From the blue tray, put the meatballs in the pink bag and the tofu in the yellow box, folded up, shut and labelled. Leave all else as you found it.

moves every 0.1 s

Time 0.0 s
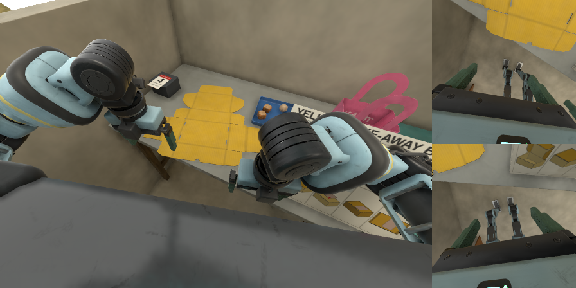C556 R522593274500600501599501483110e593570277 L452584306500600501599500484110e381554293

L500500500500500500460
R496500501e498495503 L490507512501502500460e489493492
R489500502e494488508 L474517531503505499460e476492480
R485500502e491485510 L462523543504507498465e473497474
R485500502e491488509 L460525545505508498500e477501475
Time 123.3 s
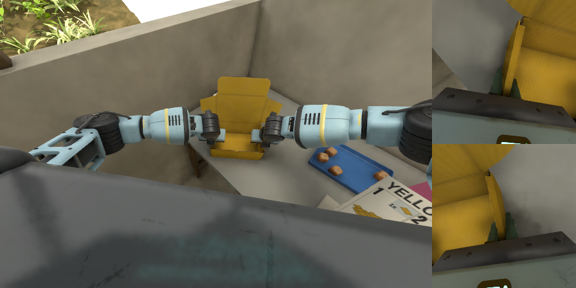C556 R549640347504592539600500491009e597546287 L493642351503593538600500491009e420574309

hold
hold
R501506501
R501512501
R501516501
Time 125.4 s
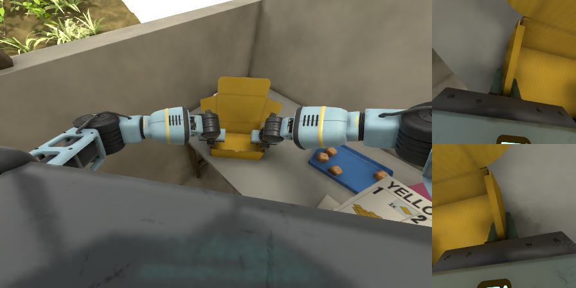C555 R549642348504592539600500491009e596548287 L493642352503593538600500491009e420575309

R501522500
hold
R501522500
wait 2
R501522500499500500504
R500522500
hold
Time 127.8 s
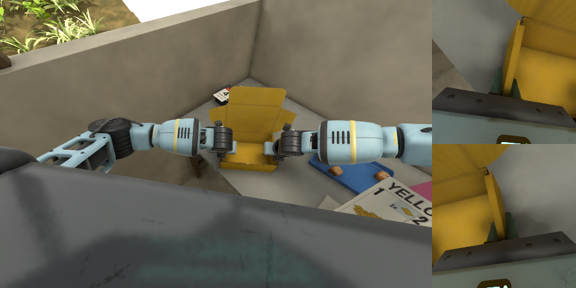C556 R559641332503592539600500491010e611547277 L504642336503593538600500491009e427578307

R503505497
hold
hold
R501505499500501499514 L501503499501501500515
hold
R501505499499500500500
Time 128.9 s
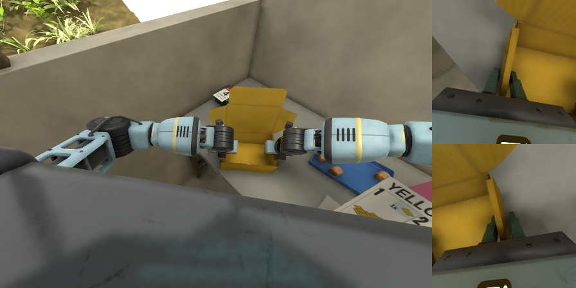C556 R559637332504593537600500491024e612545276 L504637335503593537600500490024e426576308

R500466496490500501500 L499467497490500501500e499482507
R500462495485500501500 L499463495486500502500e501481508
R500464495480501501500 L499465494482500502500e505482508
R499473493477501502500 L499474493478500503500
R498484494481500502500 L499484494481500502500
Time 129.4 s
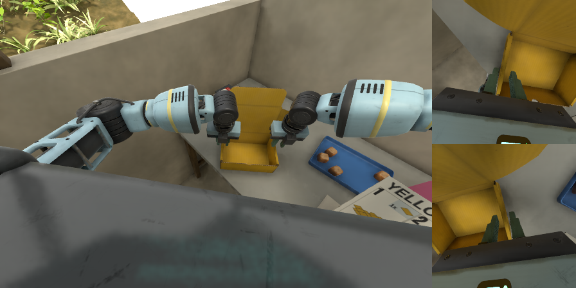C556 R560618329502600508600499490024e611532277 L504619332500600509600500490024e428567312

R498493497 L501493497
R500499499497500501500 L500500499497500500500
hold
L500501500
hold
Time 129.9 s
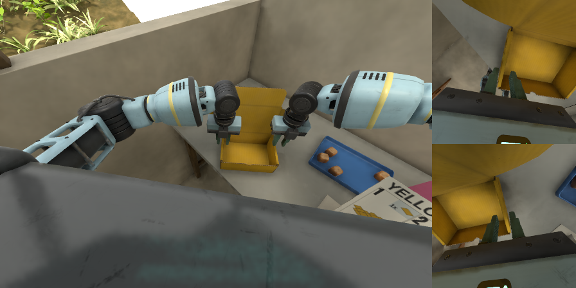C556 R559616328500600500600500491024e609532278 L504617331500600500599500490024e429566313

R507503500501506499528 L490501492
R521504499501518498500 L473501477
R531504499502526497500e513498489 L461501466
R534504500502529497500e512497489 L458500463
R534505500502529497500 L460500465
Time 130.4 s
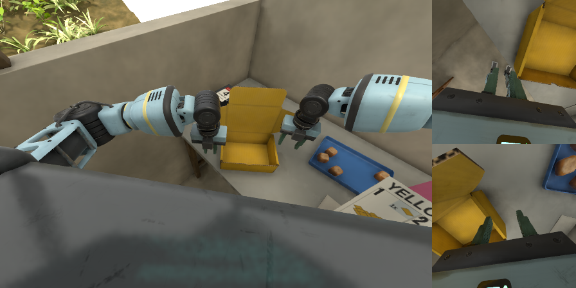C556 R571618328504600501590497457052e614532274 L489617319500600501599500490024e413568309

R534506500502529497500 L464501469
R534506499502528497500 L470501474
R534505499502528497500 L477500480
R533505499502528497500e508500491 L485500487
R533505499502529496500e506499493 L493501494
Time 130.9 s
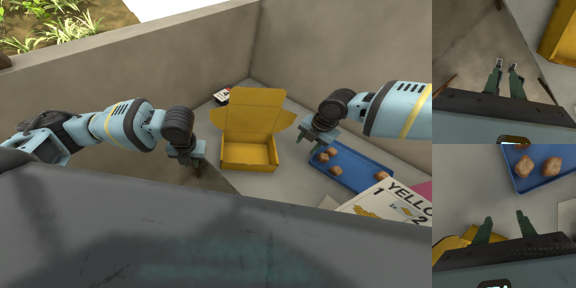C556 R590621328510600501554496416052e620533268 L474617306500600501599500490024e398569303

R533504500502529496500e506501493 L499501499
R534505499502528497500e509508491
R534505499502528497500e510512490 Le501497502
R533505498502528497500e507510492
R532504499502527497500e504505494
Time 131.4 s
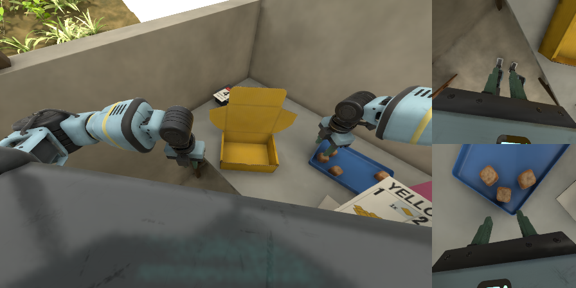C556 R608623327515599498502498400052e624536263 L474617306500600501600500490024e397568303

R530505499502525497500e503504497
R522504499501519498500
hold
hold
hold
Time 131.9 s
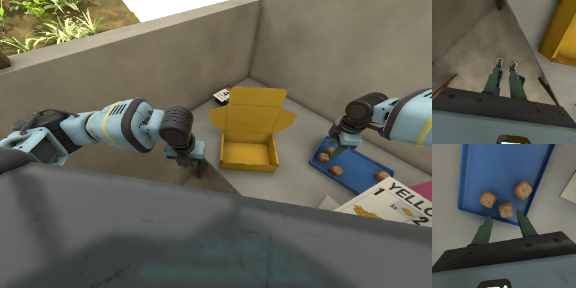C556 R618624327517598495475499403052e625537262 L474617306500600501600500490024e397568303

R500500500500500499500
hold
hold
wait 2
L499499499
R499499500
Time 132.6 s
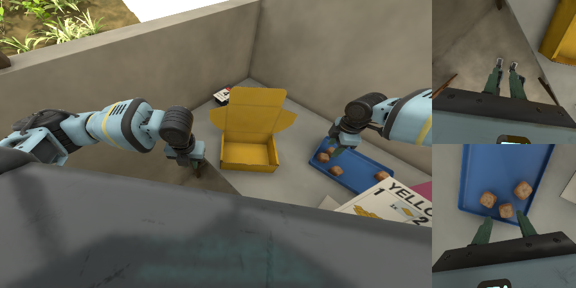C556 R618624326518598495475500403052e625537262 L474617305500600501599500490024e397568303

hold
R500500500
hold
R501503499
R501518498
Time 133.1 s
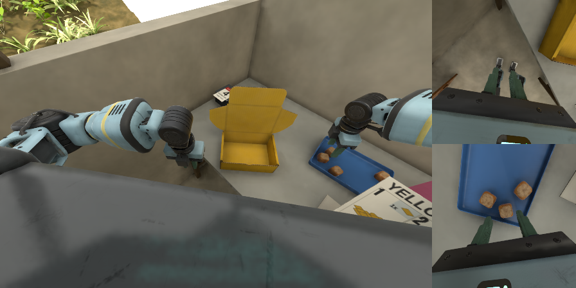C556 R618625326517598495475500403052e625537262 L474617305500600501600500490024e397568303

R502533496
R501535496
R501526499
R500519500e495508504
R500514500e496505504 L500500500
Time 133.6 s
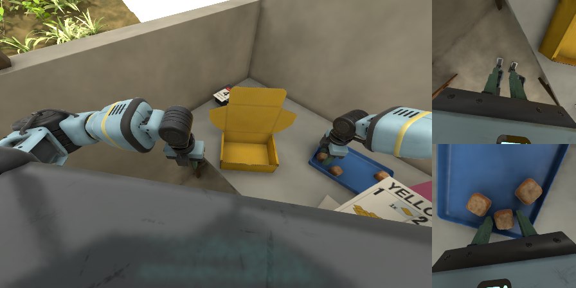C556 R618640326517598495475500403052e623546264 L474617306500600501600500490024e397568303

R499508500e498502502
hold
hold
hold
R500500500500500500482
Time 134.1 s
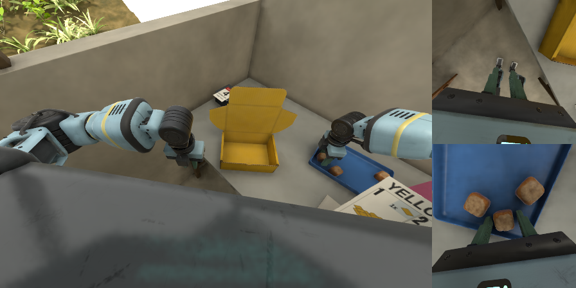C556 R618641325517598495475500403052e623546265 L474617305500600501599500490024e397568303

hold
hold
hold
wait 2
R500496500
R500491500
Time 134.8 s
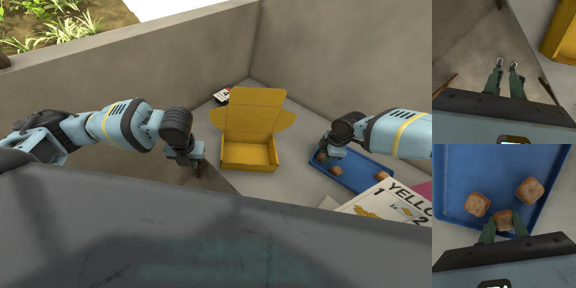C556 R618641325518598495475500403034e623546265 L474617305500600501600500490024e397568303

R500482500
R500474500
R500468500
R500468500
R500479500
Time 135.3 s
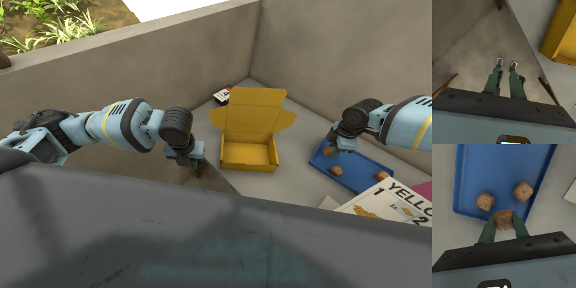C556 R618627325518598495475500403034e626539261 L474617305500600501599500490024e397568303

hold
hold
hold
hold
R478496502500488500500e496493505
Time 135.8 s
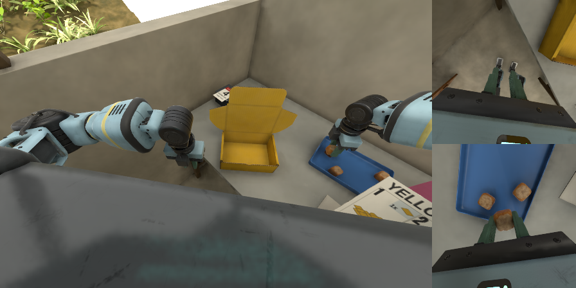C556 R617625325518598495477500403034e626538261 L474617305500600501600500490024e397568303

R456493504500476501500e492490510
R447490505500472501500e489491513
R447491505500472500500e488493514
R447491505500472500500e486494516
R448492504500472500500e484495517
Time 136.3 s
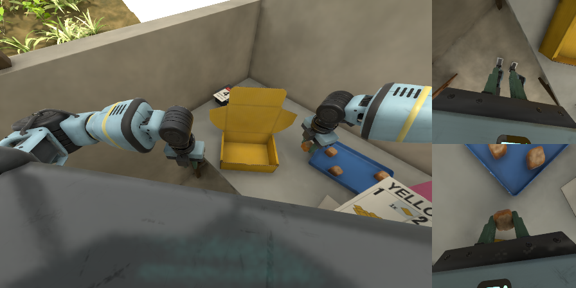C556 R588620328517598505530500405034e620534268 L474617305500600501600500490024e397568303

R448491505500472501500e482494518
R448493505499472501500e480495519
R448496504499473500500e478498520
R447496505500472500500e475498520
R448499504500472501500e474500519
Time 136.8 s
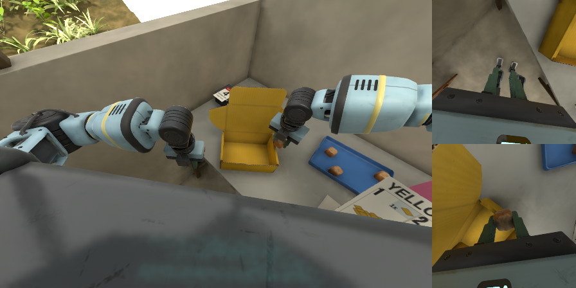C556 R559617331512598513575499434034e608532279 L474617306500600501600500490024e397568303

R448500504500473501500e472501519
R447501504500473501500e470503519
R447501504500472501500e469504518
R448504506500472500500e466506517
R451512508500474500500e465512516
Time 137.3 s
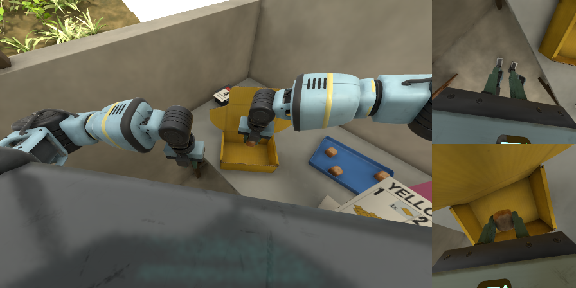C556 R530619334504599517598499481034e591534289 L474617305500600501600500490024e397568303

R466527513500483501500e470522512
R484543516500493501500e477530508
R496543512500498500500
R500535505
R501525501
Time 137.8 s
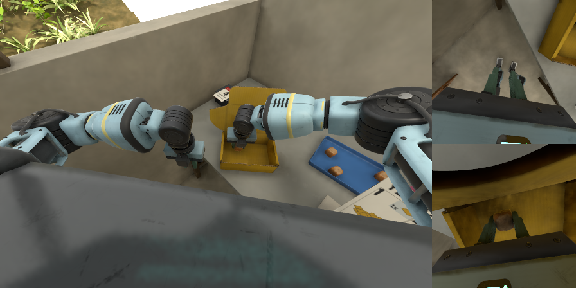C556 R523638339502599516600499492034e579547293 L474617305500600501600500490024e397568303

R501518500
R501510500
R501503500
hold
hold
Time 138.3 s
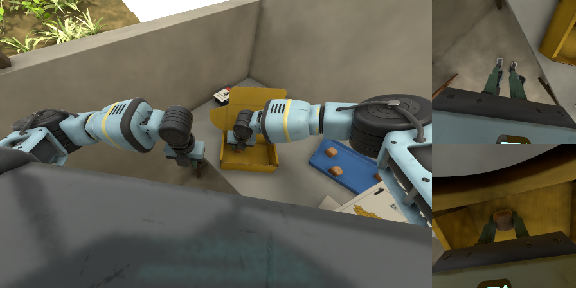C556 R523642339502599517600499492034e578550293 L474617305500600501599500490024e397568303

R500500500500500500518
hold
hold
hold
R500498500
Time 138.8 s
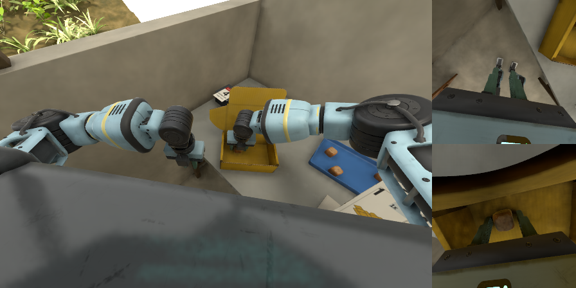C556 R523642339502599517600499492052e578550293 L474617305500600501600500490024e397568303

R500490500
R500480500
R500469497e508477499
R503461493e512471498
R512457486500503500500e522469493
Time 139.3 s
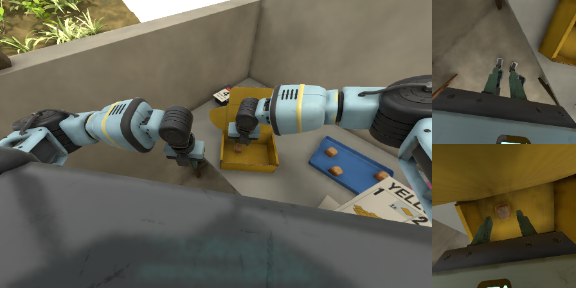C556 R524628338502598517600499492052e582541292 L474617306500600501600500490024e397568303

R524461480500507500500e531471488
R541475482500512500500e539479483
R554492485499515500500e543490479
R560499486499517500500e544495475
R561499487500517500500e541495472
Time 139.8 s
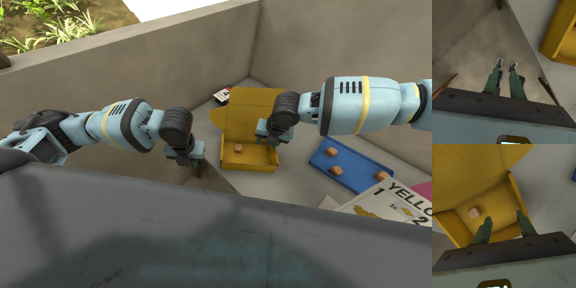C556 R550617328506598516594500466052e603532282 L474617305500600501600500490024e397568303

R561501487500517500500
R560501487500517499500
R560502487499518499500
R559504487499517500500e530500466
R559506487500517500500e527501466
